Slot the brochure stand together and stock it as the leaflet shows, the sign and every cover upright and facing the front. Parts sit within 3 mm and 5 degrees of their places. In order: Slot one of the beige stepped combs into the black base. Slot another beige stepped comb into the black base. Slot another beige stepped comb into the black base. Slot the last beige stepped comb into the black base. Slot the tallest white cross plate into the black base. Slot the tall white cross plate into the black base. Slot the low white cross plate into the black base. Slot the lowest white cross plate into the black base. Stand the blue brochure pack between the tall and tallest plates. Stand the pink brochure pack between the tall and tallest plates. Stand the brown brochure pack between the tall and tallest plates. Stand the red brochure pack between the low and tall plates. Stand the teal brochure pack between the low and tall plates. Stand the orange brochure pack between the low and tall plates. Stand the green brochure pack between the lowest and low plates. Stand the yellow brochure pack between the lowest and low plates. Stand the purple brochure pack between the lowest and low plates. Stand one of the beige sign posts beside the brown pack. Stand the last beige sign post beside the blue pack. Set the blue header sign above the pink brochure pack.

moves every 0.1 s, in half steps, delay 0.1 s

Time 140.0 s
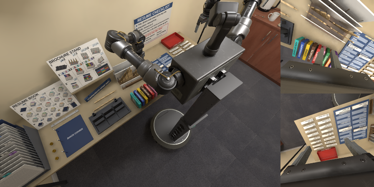C561 R632692518500600500417500445110e680600487 L490729449500600499558500581022e460628406

L440544507500416502500e483538487
L439544509500414500500
L441544509502416500500
L442542507502420502500
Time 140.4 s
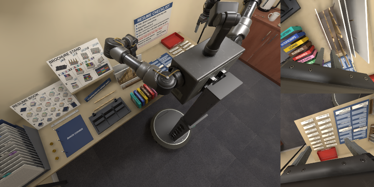C561 R632692518500600500417500445110e680600487 L477738450501600499498501600022e455638402

L448536506500430502500
L458528505500444500500
L476518504500464500500
L490508503500482500500
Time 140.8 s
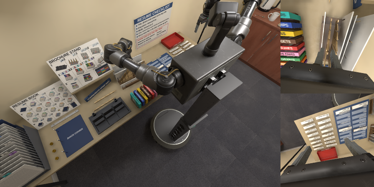C561 R632692518500600500417500445110e680600487 L466746451501600499452501588022e453646400

L498502502
hold
hold
hold
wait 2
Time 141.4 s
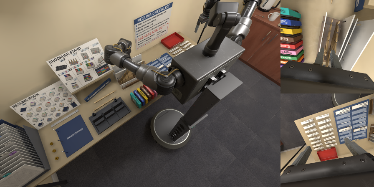C561 R632692518500600500417500445110e680600487 L466746452501600499448501585022e453648400

hold
L498510500502500502500
L498522500
L498540498e504522502
L498552500e508530505
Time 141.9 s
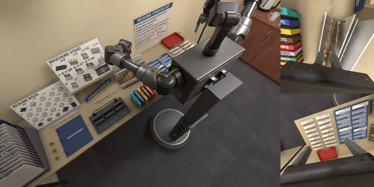C561 R632692518500600500417500445110e680600487 L466749452500600500448500585022e453649400

L500558500e511536507
L500554500502500502500e511532509
L500542498e506528503
L500522500
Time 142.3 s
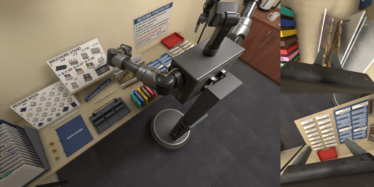C561 R632692518500600500417500445110e680600487 L465761452500600501448499585022e456656402

L500508500
L500502500
hold
L500500500500498500478
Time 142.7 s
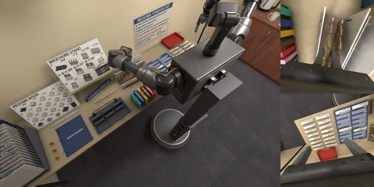C561 R632692518500600500417500445110e680600487 L465764452499600501448499585022e456659402

hold
hold
hold
hold
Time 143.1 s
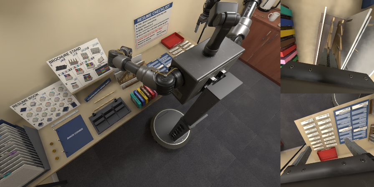C561 R632692518500600500417500445110e680600487 L466764452499600501447499585005e456659402

hold
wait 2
L500488500
L500472500
L498442500
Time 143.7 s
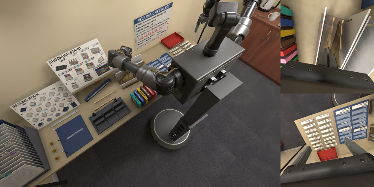C561 R632692518500600500417500445110e680600487 L466762452499600501447499585004e456658402

L498416500
L496408494500498500500
L493416483500494500500
L477446464500486500500e473458460
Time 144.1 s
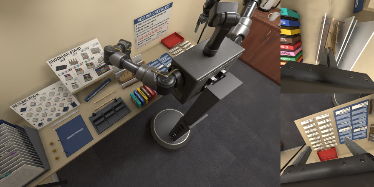C561 R632692518500600500417500445110e680600487 L465745451499600501446498584004e452648399

L459476441500476498500
L443492418500468498500
L434498403500462498500
L431500397500458498500
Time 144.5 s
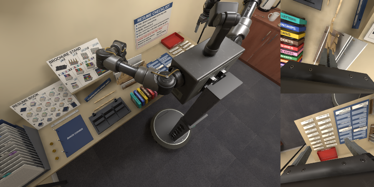C561 R632692519500600500417500445110e680600487 L455739437499600502431498572004e444643386

L431500395500458498500e463500391
L431500397500458500500e471498392
L431500397500458500500e481500395
L431500397500458500500e485500393
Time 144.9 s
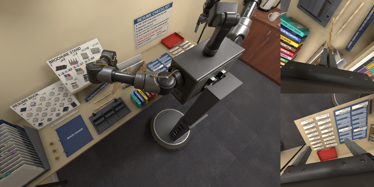C561 R632692518500600500417500445110e680600487 L440740414500600502411499546004e436643362

L429498399500458500500
L429500395500458500500
L431500395500458500500
L431500397500458500500
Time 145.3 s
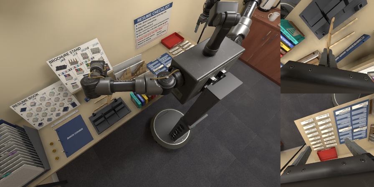C561 R632692518500600500417500445110e680600487 L425740391500600502401499516004e435644339

L429500397500458500500
L429500397500458500500
L429500397502458500500
L431500399502458502500
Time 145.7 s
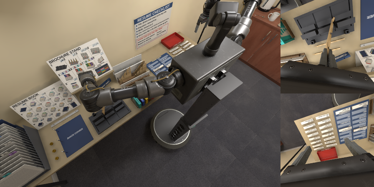C561 R632692518500600500417500445110e680600487 L410740369499600503401500484004e437645321

L429498397500458502500
L431498397500458500500
L434500403500460500500
L443500416500466502500e501498492
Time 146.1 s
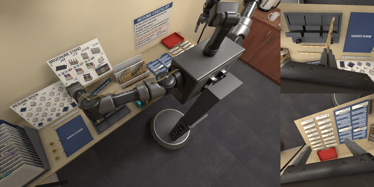C561 R632692518500600500417500445110e680600487 L395740346499600504411501454004e440647311

L455500436498474502500
L473504462498484502500
L489508483500492502500
L496504494
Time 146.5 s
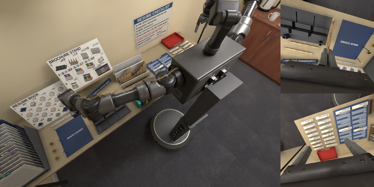C561 R632692518500600500417500445110e680599488 L386740334497600503420500439004e440647310

hold
hold
hold
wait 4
L502514502
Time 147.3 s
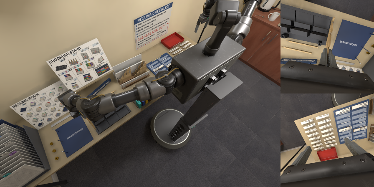C561 R632692518500600500417500445110e680599488 L386741334497600503421499439004e440647310

L504530502
L502546500
L502558500
L500566500
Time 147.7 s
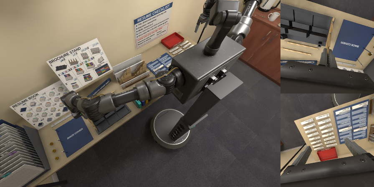C561 R632692518500600500417500445110e680599488 L386747334497600503421499439004e440649312

L500562500
L500542500500500500500
L502522500
L502510500
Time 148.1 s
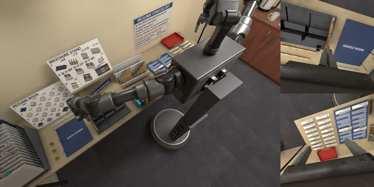C561 R632692518500600500417500445110e680599488 L386759334497600503421500439004e439655317

L498506500
L494504502
L492504505
L490502505
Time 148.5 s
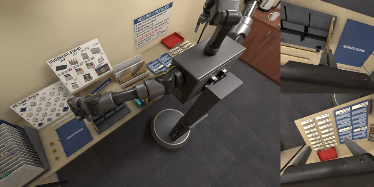C561 R632692518500600500417500445110e680599488 L386761334498600503421500439004e438657319

L488502505
L488502503
L492502503
L502500498
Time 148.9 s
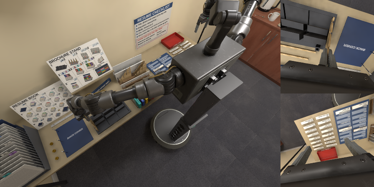C561 R632692518500600500417500445110e680599488 L384761335498600503421500439004e438658322

L509500491
L515500487
L515502487
L506504496498500496500
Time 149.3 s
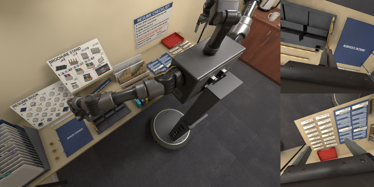C561 R632692518500600500417500445110e680599488 L386762334497600503421499439004e439657318

L498506502496500494500
L496510504494500495500
L497512506494500497500
L498508504
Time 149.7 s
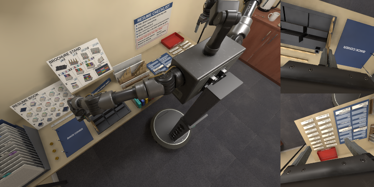C561 R632692518500600500417500445110e680599488 L386763334499600501421500439004e438659322

hold
L500502500
L500502500500500498500
L500502500
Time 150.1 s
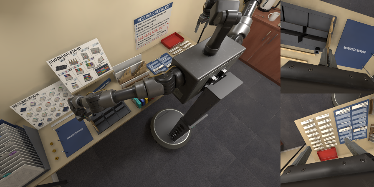C561 R632692518500600500417500445110e680599488 L386764334500600500421500439004e438660325

hold
L500502500500500500510
L500502500500500500505
hold
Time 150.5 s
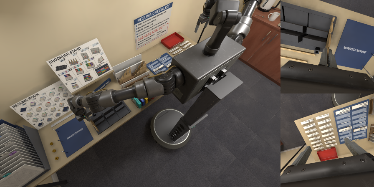C561 R632692519500600500417500445110e680599488 L385764334500600500421500439004e438660325

L500502500
L500500500500500500514
hold
hold
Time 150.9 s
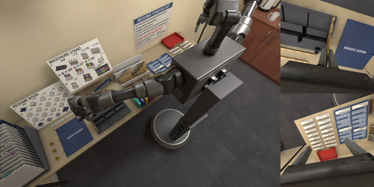C561 R632692518500600500417500445110e680599488 L385765334500600500421500439008e438660325

hold
hold
L500492500
L500478500
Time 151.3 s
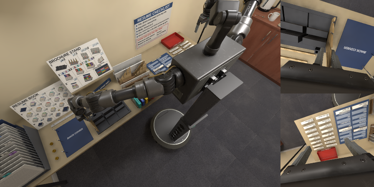C561 R632692518500600500417500445110e680599488 L385764334500600500421500439022e438660325

L500446500
L502418500
L504406502
L507412507500502498500
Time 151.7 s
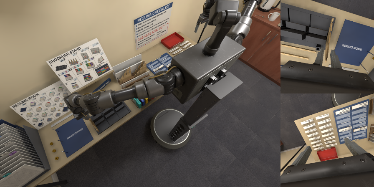C561 R631692518500600500417500445110e680599488 L385753334500600500421500439022e438653319

L516436525500510498500
L528466544498518498500e503478492
L542490569498526500500e498484500
L551502588500534500500
